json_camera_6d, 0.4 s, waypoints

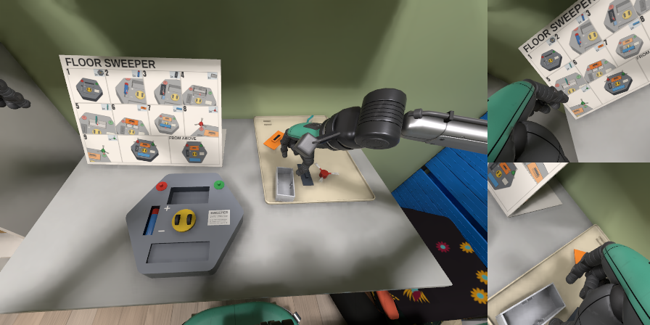R 120 -2 453, -4 64 76, -42 -70 57, 30, tips 15 16 124, 15 78 125, 6 43 74, -10 40 66, -21 39 60. L -356 -55 255, -2 66 75, 13 75 -65, 96, tips 15 12 123, 21 -106 124, 4 -106 125, -13 -107 122, -28 -104 102. Base. Head -7 37. Camera 448, 2 -66 -75
{"right": {"position": [0.120, -0.002, 0.453], "rotation": [-0.906, 0.301, -0.298, -0.422, -0.704, 0.571], "gripper": 0.030, "thumb": [0.015, 0.016, 0.124], "index": [0.015, 0.078, 0.125], "middle": [0.006, 0.043, 0.074], "ring": [-0.010, 0.040, 0.066], "little": [-0.021, 0.039, 0.060]}, "left": {"position": [-0.356, -0.055, 0.255], "rotation": [0.992, -0.080, 0.100, 0.126, 0.747, -0.653], "gripper": 0.096, "thumb": [0.015, 0.012, 0.123], "index": [0.021, -0.106, 0.124], "middle": [0.004, -0.106, 0.125], "ring": [-0.013, -0.107, 0.122], "little": [-0.028, -0.104, 0.102]}, "base": [0.000, 0.000, 0.000], "head": [-0.120, 0.652]}

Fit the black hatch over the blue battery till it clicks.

{"right": {"position": [0.189, -0.007, 0.493], "rotation": [-0.999, 0.018, -0.047, -0.044, -0.769, 0.637], "gripper": 0.030, "thumb": [0.015, 0.016, 0.124], "index": [0.015, 0.077, 0.125], "middle": [0.006, 0.043, 0.074], "ring": [-0.010, 0.040, 0.066], "little": [-0.021, 0.039, 0.060]}, "left": {"position": [-0.357, -0.055, 0.255], "rotation": [0.993, -0.074, 0.096, 0.119, 0.746, -0.655], "gripper": 0.096, "thumb": [0.015, 0.012, 0.123], "index": [0.021, -0.106, 0.124], "middle": [0.004, -0.106, 0.125], "ring": [-0.013, -0.107, 0.122], "little": [-0.028, -0.104, 0.102]}, "base": [0.000, 0.000, 0.000], "head": [-0.120, 0.652]}
